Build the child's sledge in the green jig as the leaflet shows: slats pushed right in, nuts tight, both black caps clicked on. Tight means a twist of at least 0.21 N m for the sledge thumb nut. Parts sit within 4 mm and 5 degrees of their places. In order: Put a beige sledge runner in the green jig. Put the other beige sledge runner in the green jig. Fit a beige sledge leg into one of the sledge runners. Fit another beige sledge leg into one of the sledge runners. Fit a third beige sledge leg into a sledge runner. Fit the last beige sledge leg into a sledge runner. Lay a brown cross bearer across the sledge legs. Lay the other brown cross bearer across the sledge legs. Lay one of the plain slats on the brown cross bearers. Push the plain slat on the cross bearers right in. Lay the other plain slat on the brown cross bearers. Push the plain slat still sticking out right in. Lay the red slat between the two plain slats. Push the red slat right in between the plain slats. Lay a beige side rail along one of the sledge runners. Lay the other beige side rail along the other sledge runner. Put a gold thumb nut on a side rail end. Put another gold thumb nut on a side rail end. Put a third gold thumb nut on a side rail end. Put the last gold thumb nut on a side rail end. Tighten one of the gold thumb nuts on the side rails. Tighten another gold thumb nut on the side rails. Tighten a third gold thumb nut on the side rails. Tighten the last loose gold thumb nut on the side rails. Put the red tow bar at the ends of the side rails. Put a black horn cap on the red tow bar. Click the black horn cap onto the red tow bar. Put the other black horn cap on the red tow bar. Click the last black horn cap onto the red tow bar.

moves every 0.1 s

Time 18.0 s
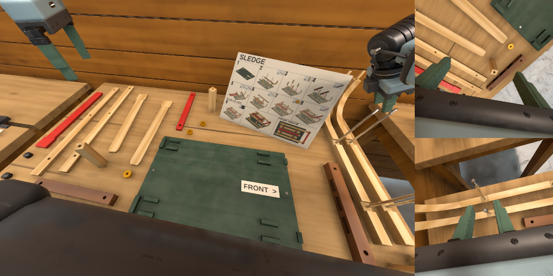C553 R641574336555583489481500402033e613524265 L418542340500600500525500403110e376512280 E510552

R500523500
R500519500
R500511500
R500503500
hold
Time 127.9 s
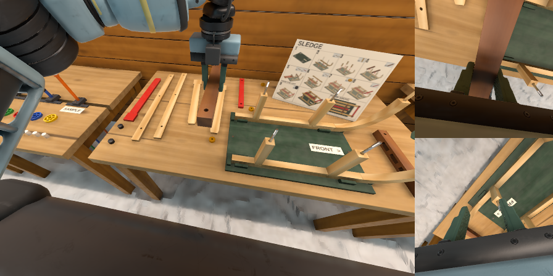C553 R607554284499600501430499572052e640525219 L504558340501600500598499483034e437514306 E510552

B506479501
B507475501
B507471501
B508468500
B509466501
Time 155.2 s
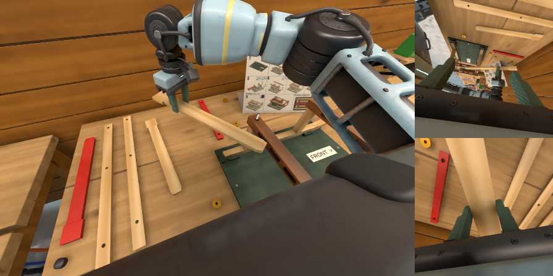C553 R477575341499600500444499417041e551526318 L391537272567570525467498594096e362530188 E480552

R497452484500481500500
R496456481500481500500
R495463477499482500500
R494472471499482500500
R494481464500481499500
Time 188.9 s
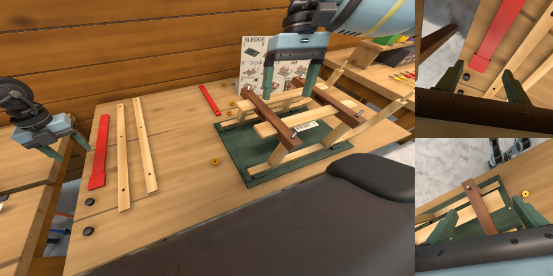C553 R550553322500589455400499497095e610519302 L390601312505600492586500551068e375535241 E480552

R505485504491535501500 L500529520509518504500
R504485505492534502500 L500516514507510502500
R504485506492534503500 L500507507504505501500
R504484507492535505500
R505484507493535506500
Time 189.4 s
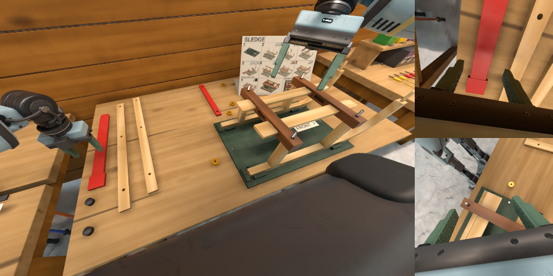C553 R552546325467581451416499555095e620522295 L390610318499600501595500533068e376540243 E480552

R505485508494535506500
R504485509495535507500
R504485509495532507500
R503491506497520504500
R501497503
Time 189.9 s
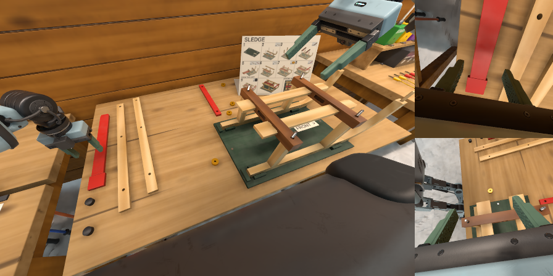C553 R555537330433570476466500594095e631528284 L389610318499600501594500533068e376540243 E480552

hold
hold
hold
hold
R500501499
L500500501
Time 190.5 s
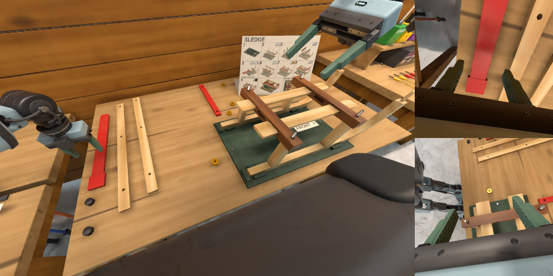C553 R555537330433570476466500594095e631528284 L390610318499600501594500533068e376539243 E480552

hold
hold
hold
L500511499
L499523498500499500500
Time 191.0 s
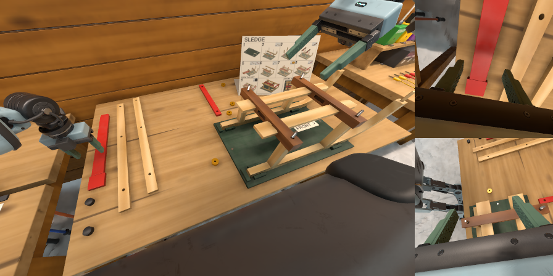C553 R555537330433570476466500594095e631528284 L389613318500600501594500533068e376540244 E480552

L499529499
L500529499
L500527499
L499522500
L500512500
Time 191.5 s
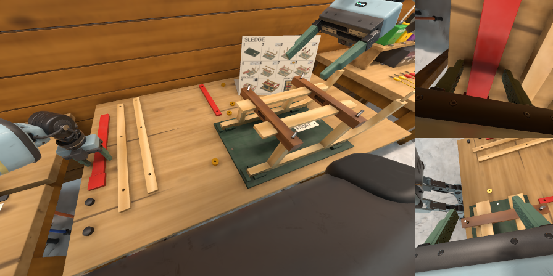C553 R555537330433570476466500594095e631528284 L389626318499600501594500534068e378548245 E480552

L500504500
hold
L500500500500500500460
L500500500500500499460
L500500500500500500460
L500500500500500500460
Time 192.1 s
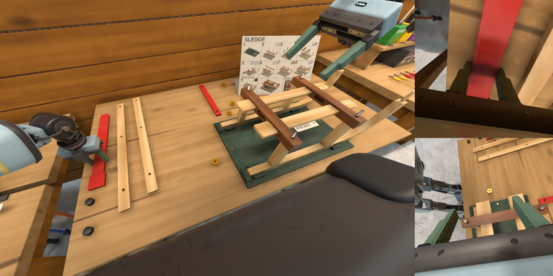C553 R555537330433570476466500594095e631528284 L389627318500600501594499534042e378548245 E480552

L500499500500500500490
L500499500500500500490
L500499500500500500490
hold
hold
L500500500
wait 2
L502485497500503500500
L505471493500507500500
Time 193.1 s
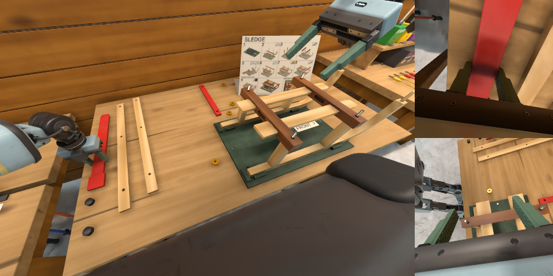C553 R555537330433570476466500594095e631528284 L389627318500600501594500533042e377547244 E480552

L510467486500514500500
L514470479500521500500
L515471477500524500500e488482480
L516472476500524500500e490482482
L516472476500523500500
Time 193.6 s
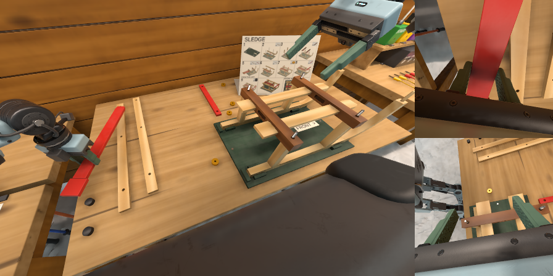C553 R555537330433570476466500594095e631528284 L396610308500600501600500499042e371537235 E480552

L516471476500524500500
L516471476500524500500
L517471476500524500500
L516472476500523499500
L516472476500523499500
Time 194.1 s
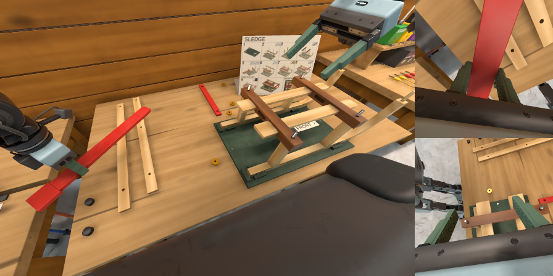C553 R555537330433570476466500594095e631528284 L405594294500600501589501455042e367531226 E480552

L516471477500523500500
L516471477500524500500e499487490
L516472477499523499500e498488489
L516472476499523499500e499488490
L516473477500522500500
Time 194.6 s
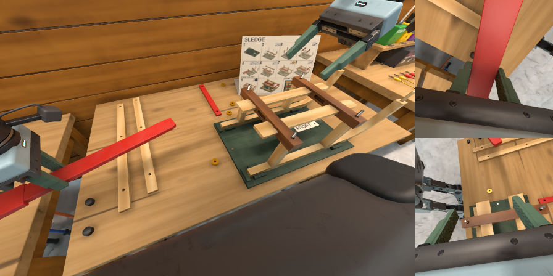C553 R555537330433570476466500594095e631528284 L414578281500600501560501420042e366525220 E480552

L514475479500520500500
L510481485500515499500
L506489491500509499500
L503495496500505500500
hold
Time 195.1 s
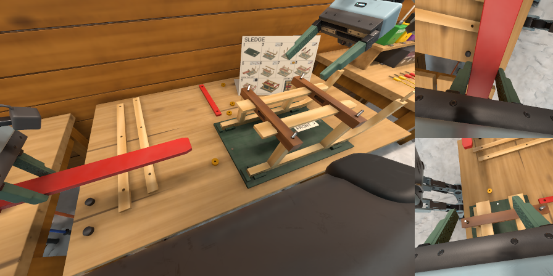C553 R555537330433570476466500594095e631528284 L420568272500600501533501406042e366522217 E480552

L501499501500500499500
hold
L500500500
B501497500
B502493500
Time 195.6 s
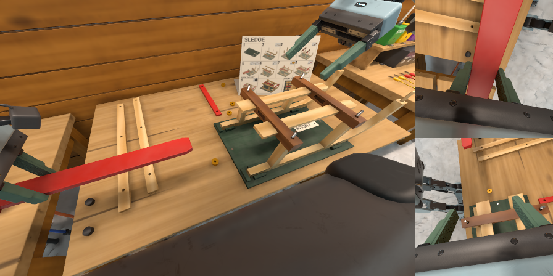C553 R555537330433570476466500594095e631528284 L420568272500600501533501406042e366522218 E480552

B504489500
R502501501 B505484500
B506480500
B508476500
B509472500
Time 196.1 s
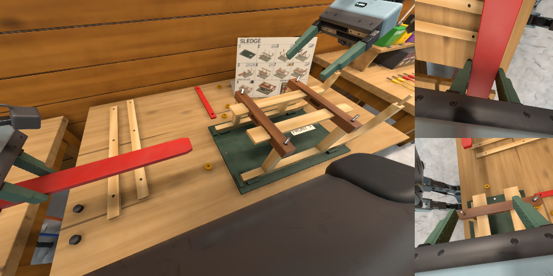C553 R555537330433570476466500594095e631528284 L420568272500600501533501406042e366522218 E480552

B510469500
B510467500
B511466500
B511465500
B511464500
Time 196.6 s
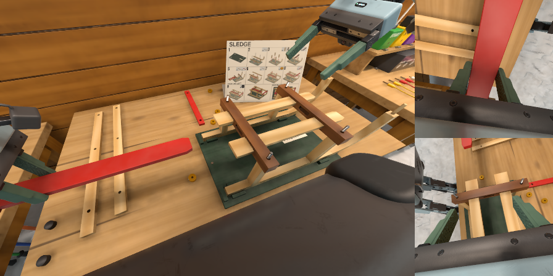C553 R555537330433570476466500594095e631528284 L420568272500600501533501406042e366522217 E480552

B511463500
B511464500
B511465500
B511467500
B510470500
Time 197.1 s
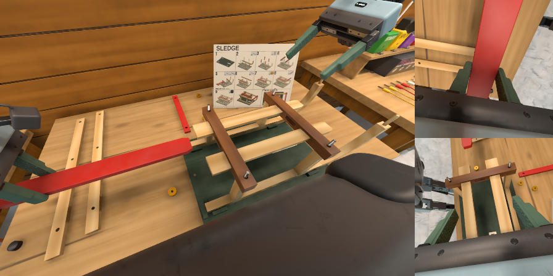C553 R555537330433570476466500594095e632528285 L420568272500600501533501406042e367522218 E480552

B508473500
B507476500
B506479500
B505483500
B504488500
